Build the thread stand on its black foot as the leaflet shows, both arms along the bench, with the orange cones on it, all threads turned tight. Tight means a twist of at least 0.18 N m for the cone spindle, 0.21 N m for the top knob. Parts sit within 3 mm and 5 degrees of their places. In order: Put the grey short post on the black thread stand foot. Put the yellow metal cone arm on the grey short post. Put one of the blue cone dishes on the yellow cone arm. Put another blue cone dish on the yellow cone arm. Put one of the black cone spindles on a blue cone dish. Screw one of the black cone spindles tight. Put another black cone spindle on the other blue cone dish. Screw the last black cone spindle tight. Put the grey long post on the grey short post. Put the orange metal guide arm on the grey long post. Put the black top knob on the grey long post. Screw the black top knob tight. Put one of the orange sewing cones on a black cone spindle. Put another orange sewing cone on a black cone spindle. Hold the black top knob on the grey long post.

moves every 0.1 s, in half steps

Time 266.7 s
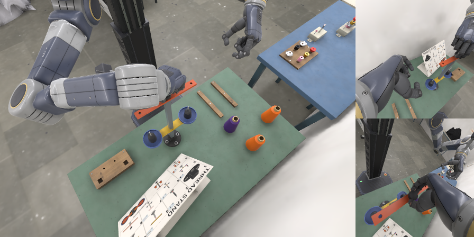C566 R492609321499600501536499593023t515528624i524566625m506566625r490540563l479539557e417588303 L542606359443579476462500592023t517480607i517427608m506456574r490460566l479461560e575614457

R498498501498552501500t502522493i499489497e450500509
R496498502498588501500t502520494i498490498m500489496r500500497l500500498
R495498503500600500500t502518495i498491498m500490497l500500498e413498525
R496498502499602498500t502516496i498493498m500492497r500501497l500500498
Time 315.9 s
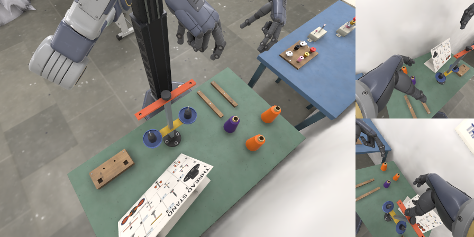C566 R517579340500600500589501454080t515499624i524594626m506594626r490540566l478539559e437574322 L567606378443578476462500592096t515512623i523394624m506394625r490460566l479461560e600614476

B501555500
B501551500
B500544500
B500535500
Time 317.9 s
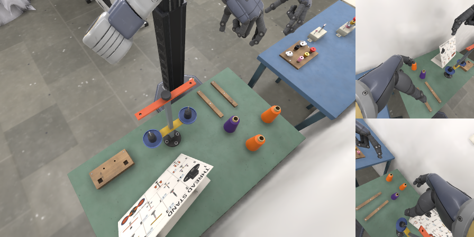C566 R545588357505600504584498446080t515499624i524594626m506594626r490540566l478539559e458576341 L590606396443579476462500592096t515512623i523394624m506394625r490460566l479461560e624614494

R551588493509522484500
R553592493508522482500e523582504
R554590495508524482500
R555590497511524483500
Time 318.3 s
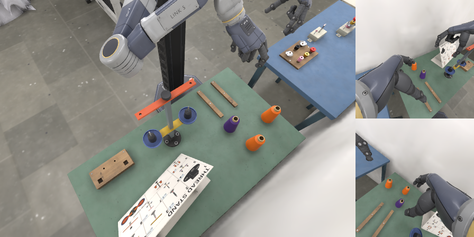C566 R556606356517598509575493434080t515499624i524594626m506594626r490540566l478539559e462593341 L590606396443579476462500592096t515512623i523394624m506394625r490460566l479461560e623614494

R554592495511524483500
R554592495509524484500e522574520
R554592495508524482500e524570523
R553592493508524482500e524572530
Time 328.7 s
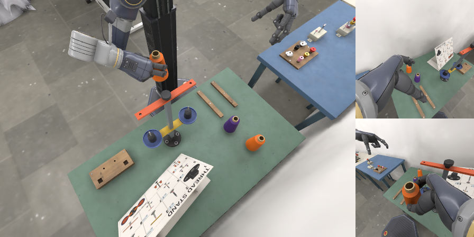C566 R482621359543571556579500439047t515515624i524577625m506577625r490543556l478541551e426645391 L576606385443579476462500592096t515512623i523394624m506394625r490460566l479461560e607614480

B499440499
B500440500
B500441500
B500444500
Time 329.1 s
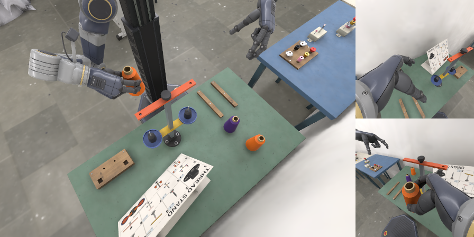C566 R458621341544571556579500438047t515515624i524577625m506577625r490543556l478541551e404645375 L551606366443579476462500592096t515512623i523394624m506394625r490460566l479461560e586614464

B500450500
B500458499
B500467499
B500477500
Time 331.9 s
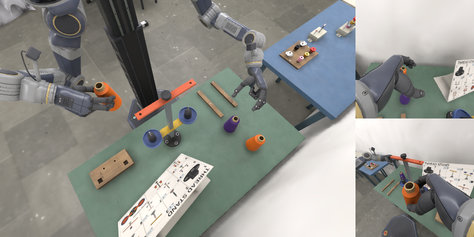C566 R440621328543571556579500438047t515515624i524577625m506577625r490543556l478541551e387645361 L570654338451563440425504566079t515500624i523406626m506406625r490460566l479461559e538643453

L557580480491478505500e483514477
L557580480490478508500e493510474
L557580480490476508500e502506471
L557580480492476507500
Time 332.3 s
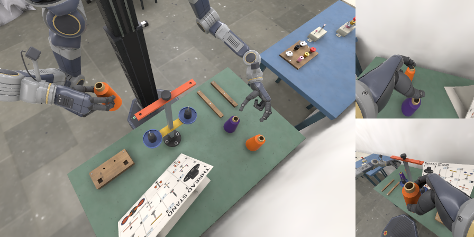C566 R440621328543571556579500438047t515515624i524577625m506577625r490543556l478541551e387645361 L581670334457557429416503554079t515501624i523406626m506406625r490460566l479461559e536645448

L559578479492476507500
L558576477490476508500
L551568481492478507500
L541558484493482504500
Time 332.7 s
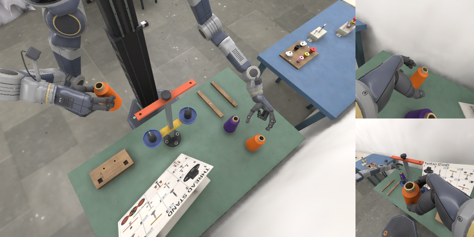C566 R440621328543571556579500438047t515515624i524577625m506577625r490543556l478541551e387645361 L594688329467550420408501538079t515501624i523406626m506406625r490460566l479461559e538646436

L530538488495488503500
L517520493496492502500
L510504497
hold
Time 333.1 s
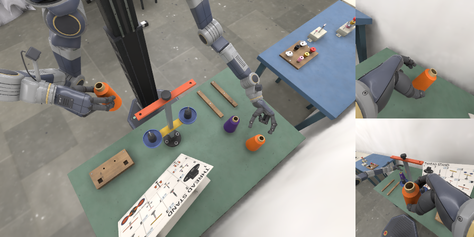C566 R440621328543571556579500438047t515515624i524577625m506577625r490543556l478541551e387645361 L600696326473547416405500531079t515501624i523406626m506406625r490460566l479461559e538645428

L500496500
hold
hold
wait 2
L497496499
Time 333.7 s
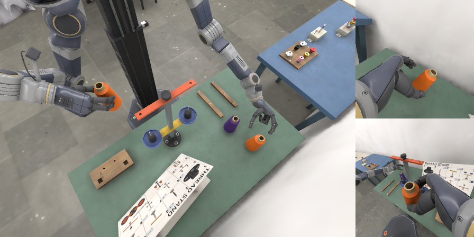C566 R440621328543571556579500438047t515515624i524577625m506577625r490543556l478541551e387645361 L600696326473547416405500530079t515501624i523406626m506406625r490460566l479461559e538645428

hold
hold
hold
L499500498
L496504493
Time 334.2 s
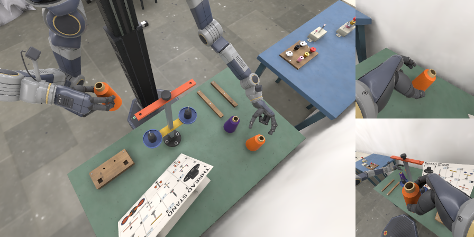C566 R440621328543571556579500438047t515515624i524577625m506577625r490543556l478541551e387645361 L600696325473547416405500530079t515501624i523406626m506406625r490460566l479461559e538645428

L493508483
L491512475
L490516469500498500500
L491518466
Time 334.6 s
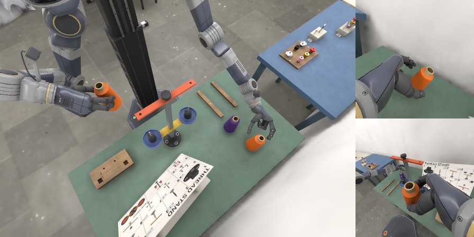C566 R440621328543571556579500438047t515515624i524577625m506577625r490543556l478541551e387645361 L599699320473547416405500530079t515501624i523406626m506406625r490460566l479461559e538644421

L489518467
L489514472t500495500i500502500m500504500
L492508482t500487500i500510500m500512500
L495504491m500512500
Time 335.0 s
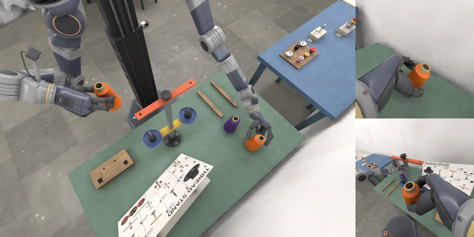C566 R440621327543571556579500438047t515515624i524577625m506577625r490543556l478541551e387645361 L596703313473547416405500530064t515492624i523412626m506414626r490460566l479461559e538642412

Lt500488500i500509500m500512500
L498498501t500489500i500510500m500512500
Lt500490500i500511500m500508500
Lt500503500i500511499m500499499
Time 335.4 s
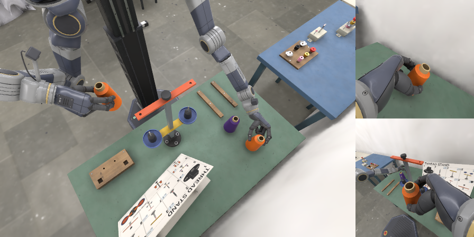C566 R440621328543571556579500438047t515515624i524577625m506577625r490543556l478541551e387645361 L596703313474547416405500530049t515486625i523422626m506421626r490460566l479461559e538641411

Lt501487498i500504499m500508497r500500498l500499499
Lt502470493i499509497m499515495r500500497l500500498
Lt504458487i498514496m499519494l501500497
Lt503460488i498516497r500500497l501500497
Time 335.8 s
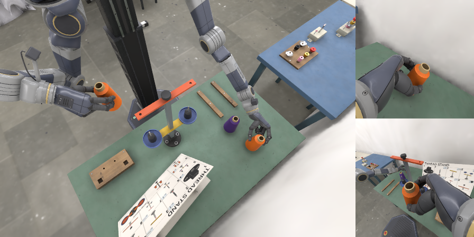C566 R440621328543571556579500438047t515515624i524577625m506577625r490543556l478541551e387645361 L596703313474547416405500530047t516484624i523423625m506422625r490460563l479461557e538641411

Lt503460487i499519496m500522493r500500497
Lr500500497l500500498
Lr500500497l500500498
hold
Lr499500497l500499498
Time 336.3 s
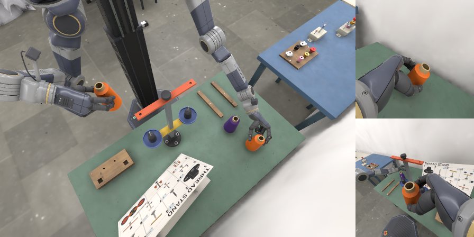C566 R440621328543571556579500438047t515515624i524577625m506577625r490543556l478541551e387645361 L596703313474547416405500530047t516484624i524423625m507422625r491460560l479461554e538641411

hold
R499496503
R499486503 Lr500499499l500499499
R499472503
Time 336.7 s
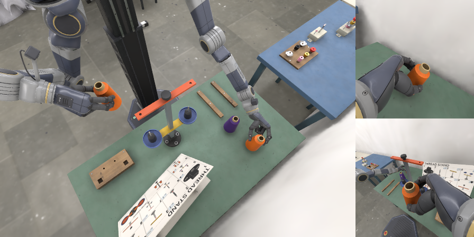C566 R440619328543571556579500438047t515515624i524577625m506577625r490543556l478541551e386645360 L596703313474547416405500530047t516484624i524423625m507422625r490460558l478460552e538641411

R498450501
R498426501 Lr500499499l500499499
R499406503
R499394503e434414429
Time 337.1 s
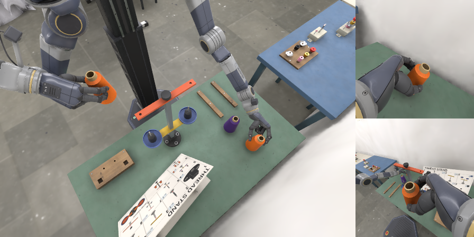C566 R440607327543571555579500438047t515515624i524577625m506577625r490543556l478541551e374634349 L596703313474547416405500530047t516484624i524423625m507422625r490459557l478458551e538641411

R499390503e440404432 Lr500498499
R500390504e454402436
R502396504502502499500e466404446
R506404499501506497500e476410456
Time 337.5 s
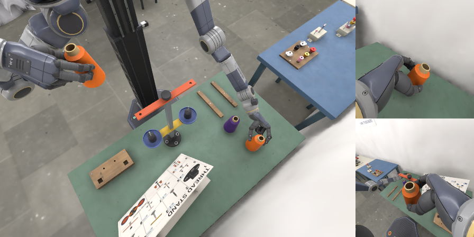C566 R440580327543571555578501438047t515515624i524577625m506577625r490543556l478541551e363611335 L596703313474547416405500530047t515484624i524423625m507422625r490457556l478458551e538641411

R511426492501512497500
R519450485500520500500
R526472477500528500500
R533488473500534500500t505541487i497480495m500478493
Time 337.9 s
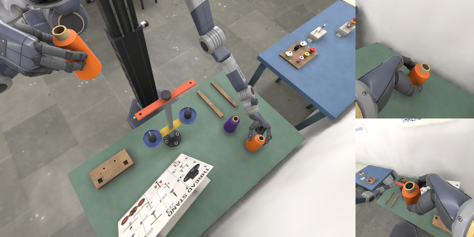C566 R445568323551571548568500427047t515515624i524577625m506577625r490543556l478541551e360598330 L596703313474547416405500530047t515484624i524423625m507422625r490457556l478458551e538641412

R536498471500538500500
R536500471500538500500e506482485
R536498471500538500500e509478479
R536498471498538501500e501462486 L501498502
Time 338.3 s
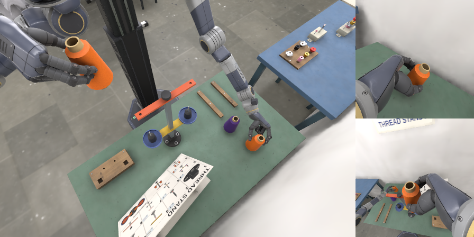C566 R453568315562571532545501411047t516514624i523577625m506577625r490543556l478541551e360593328 L596703313474547416405500530047t515484624i524423625m507422625r490457556l478458551e538641411

R536500471498538501500e495452491
R536504474500536500500e498448492
R530520479500530500500e496464497
R521542484498522501500
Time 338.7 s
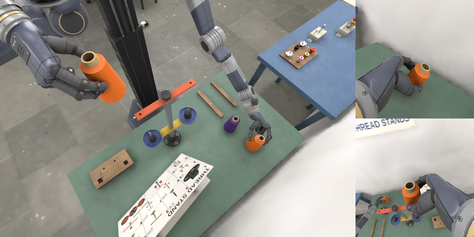C566 R462571308568572514520501402047t516514624i523577625m506577625r490543556l478541551e359583327 L596703313474547416405500530047t515484624i524423625m507422625r490457556l478458551e538641411

R510568490498514501500
R505590497499508498500
R500600500t502541487e493586538
R497604504e495592553
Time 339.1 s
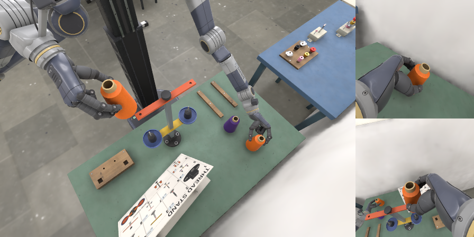C566 R463590305569572509513500401047t516514624i523577625m506577625r490543556l478541551e358596332 L596703313474547416405500530047t515484624i524423625m507422625r490457556l478458551e538641411

R496608505e503598564
R498602505e509594570
R503578510
R508554511t500540487i497479496
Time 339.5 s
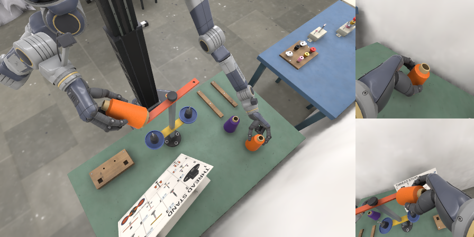C566 R461608305572570506511498401047t523515624i525579625m507576625r490543555l478541551e359615348 L595703313474547416405500530047t515484624i524423625m507422625r490457556l478458551e538641411

R516544507505496509500
R517544507
R516546507t492539488
R514546508e515520499
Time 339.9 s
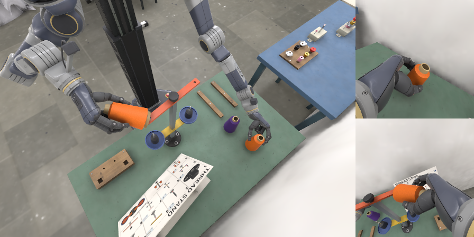C566 R461612305573568506511497401047t530516624i526581625m506574625r489543556l478541551e360621354 L595703313474547416405500530047t515484624i524423625m507422625r490457556l478458551e538641411

R514538504t493538488m500488496e530538500
R508532502501498511500t493539488m500493498e566576512
R502524504t499516495i499485497m500492500e610608531
R497524506t499501502i500494500m500495501l500501500e641610546
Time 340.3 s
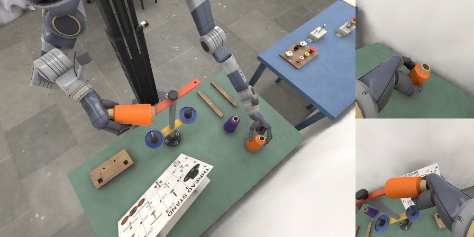C566 R464620305570571508513499401000t519550615i522559622m506557620r490543555l478541551e376638359 L597703313474547416404500530047t515484624i524423625m507422625r490457556l478458551e539641411

R498528508t498492505i501497501m500498502r499501499e659592552
R502532508t498491505m500501502e657564553
R504534507t498491504i501499501m500501502e644536551
R502532508t499494503i500501501m500501502r500499501e629516548
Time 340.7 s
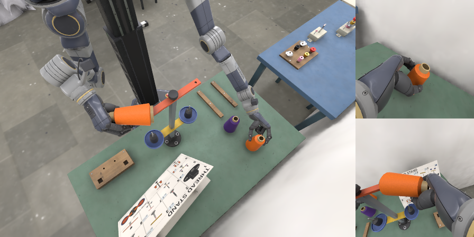C566 R463625305570571508512499401000t517542620i523557623m506554622r489544555l478542551e410653372 L596703313474547416404500530047t515484624i524423625m507422625r490457556l478458551e538641411

R503530510502498504500t500495502i500501501r500499502l501499501e614502542
R505530509t499495502m500501501r500498503l501498503e595494537
R505530509r500499504l501498503e578490535
R505522509t499492502i501507501m500509501r500498509l501498508e547492524
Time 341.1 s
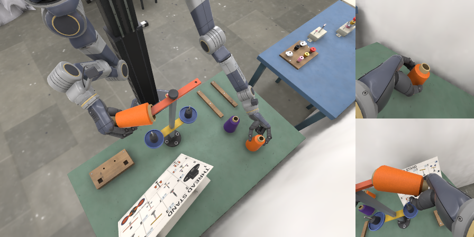C566 R463632305570571509512501401006t516536623i523558625m506555624r490542558l478541553e432652380 L596703313474547416405500530047t515484624i524423625m507422625r490457556l478458551e538641411

Rt499488501i501512501m500515501
hold
Rt500494500l500500501
hold
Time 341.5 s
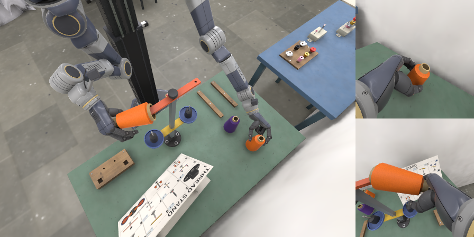C566 R463634305569571509512501401031t515524624i524570626m506570625r490540566l479539560e434652381 L596703313474547416405500530047t515484624i524423625m507422625r490457556l478458551e538641411

R500498504500500500500
hold
R503500505
hold
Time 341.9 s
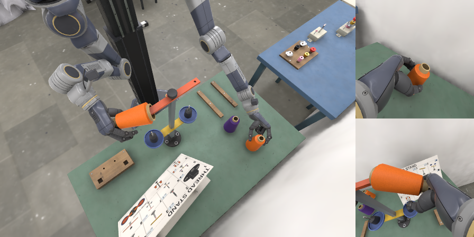C566 R462634305570571510512502401032t515523624i524570626m506570625r490540566l479539560e433652381 L596703313474547416405500530047t515484624i524423625m507422625r490457556l478458551e538641411

hold
L499486503
L500470504
L497454506500502500500
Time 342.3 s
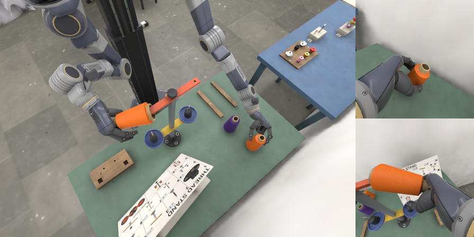C566 R462634305570571510512502401032t515523624i524570626m506570625r490540566l479539560e434652381 L596700313474547416405500530047t515484624i524423625m507422625r490457556l478458551e538642414

L490446510500506500500
L479442516498510501500
L470442524498514501500
L457434530498518501500e518496574
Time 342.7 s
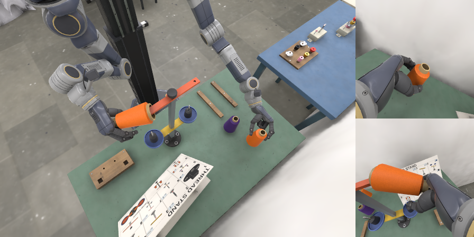C566 R462634305570571509512502401032t515523624i524570626m506570625r490540566l479539560e434652381 L593690315469547417406500535047t515484624i524423625m507422625r490457556l478458551e540644428

L449422532498522501500
L447420536498526501500
L445420537500526500500
L447418536501524502500e508490548
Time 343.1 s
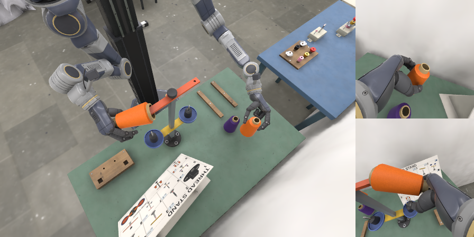C566 R462634305570571509512502401032t515523624i524570626m506570625r490540566l479539560e434652381 L580672323454547425415500552047t515484624i524423625m507422625r490457556l478458551e541643443

L449418535499526503500e510486543
L449418535498526501500e510486535
L449416535498526501500
L447418536500526500500
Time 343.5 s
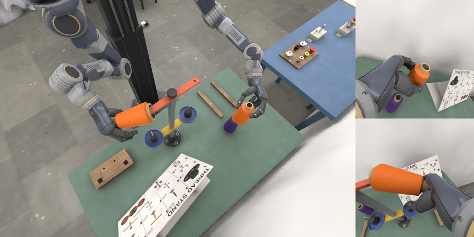C566 R462634305570571509512502401032t515523624i524570626m506570625r490540566l479539560e434652381 L567654331441547434425500567047t515484624i524423625m507422625r490457556l478458551e543640452

L447418536500526500500
L442426532498524501500e518480520
L437436526498522501500
L425454521498522501500
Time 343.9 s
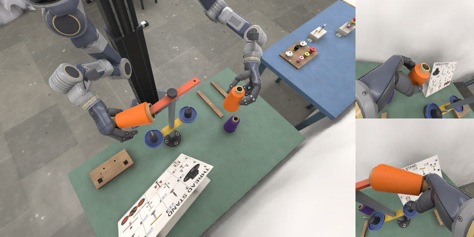C566 R462634305570571509512502401032t515523624i524570626m506571625r490540566l479539560e434652381 L556640338432547444436500577047t515484624i524423625m507422625r490457556l478458551e545637458

L415470515498520501500
L406484508501516502500e489506504
L403494506500514500500e488508502
L413496504498512501500
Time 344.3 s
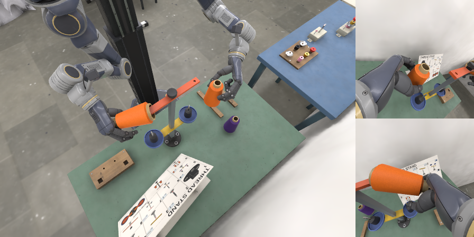C566 R462634305570571509512502401032t515523624i524570626m506570625r490540566l479539560e434652381 L536635340425547454447500585047t515484624i524423625m507422625r490457556l478458551e543638459

L428498503500512500500
L449498503500508500500
L470498503500504500500
L489498504t504460487i498519497
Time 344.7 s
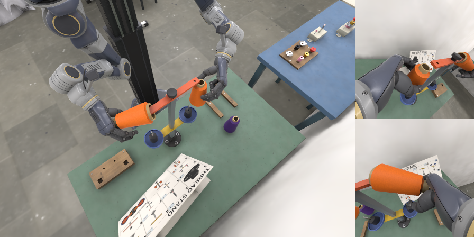C566 R462634305570571509512502401032t515523624i524570626m506571625r490540566l479539560e433652381 L521634341422547459453500588047t515484624i524423625m507422625r490457556l478458551e540640458

L496500505500502500500
hold
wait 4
L502500504
hold
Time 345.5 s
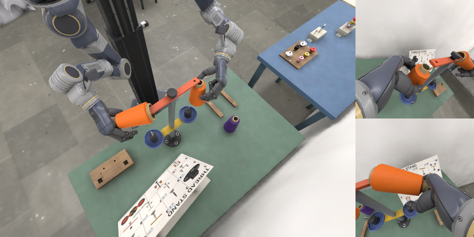C566 R462634305570571509512502401032t515523624i524570626m506570625r490540566l479539560e433652381 L521635341422547460454500589047t515484624i524423626m507422625r490457556l478458551e540640458

hold
hold
L494498501
L487498498
L478500494
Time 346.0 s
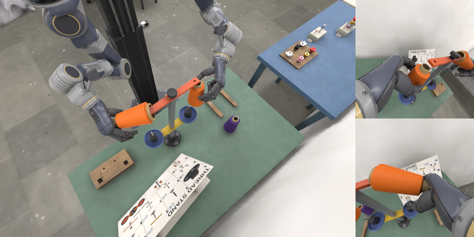C566 R462634305570571509512502401032t515523624i524570626m506570625r490540566l479539560e433652381 L519635340422547460454500589047t515484624i524423626m507422625r490457556l478458551e540640457

L472500490499500503500
L472498490
L475500491
L484506495
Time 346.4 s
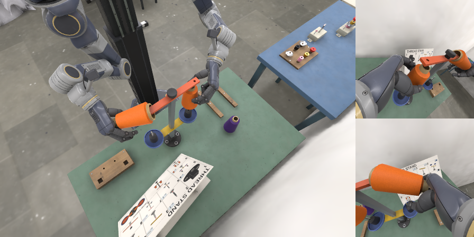C566 R462634305570571509512502401032t515523624i524570626m506571625r490540566l479539560e433652381 L513635337421546460454499589047t515484624i524423626m507422625r490457556l478458551e539642455

L494512501
L499526503
L502540504e488502511
L500548504e487502514
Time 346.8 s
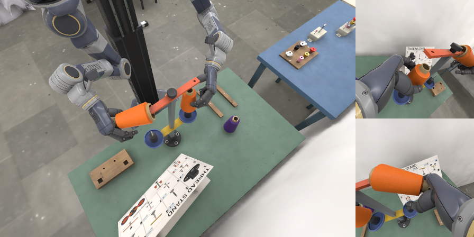C566 R462634305570571509512502401032t515523624i524570626m506571625r490540566l479539560e433652381 L512642337421546459454499589047t515484624i524423626m507422625r490457556l478458551e536643456

L500552504e484502513
L501550502
L501546502
L500538504
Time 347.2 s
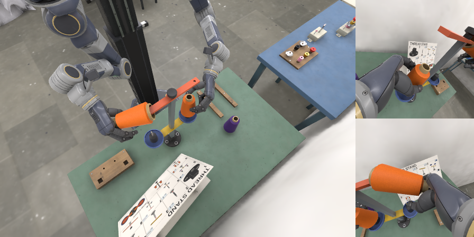C566 R462634305570571509512502401032t515523624i524570626m506571625r490540566l479539560e434652381 L512653337421546459454500589047t515484624i524423626m507422625r490457556l478458551e533644458

L500530504
L499526503
L501524502
L500516504
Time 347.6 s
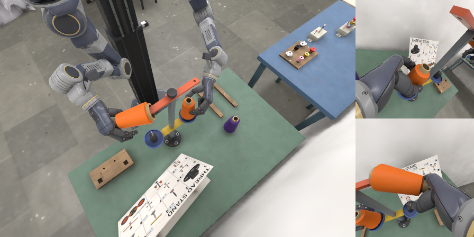C566 R462634305570571509512502401032t515523624i524570626m506570625r490540566l479539560e434652381 L512659337421546460454499589047t515484624i524423626m507422625r490457556l478458551e532644459

L500510504
hold
L501500502
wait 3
L500500504
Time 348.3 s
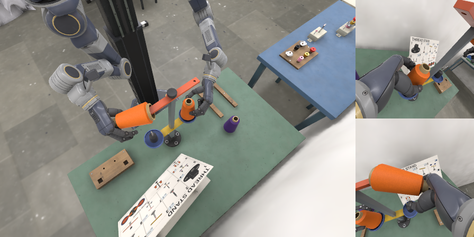C566 R462634305570571509512502401032t515523624i524570626m506570625r490540566l479539560e434652381 L512660337421546460454499589047t515484624i524423626m507422625r490457556l478458551e531644459

L500502504
L501502502t504469492i498514497m499517496
Lt501489498i499505499m500506499
L499500503t500501500i500499500m500499500
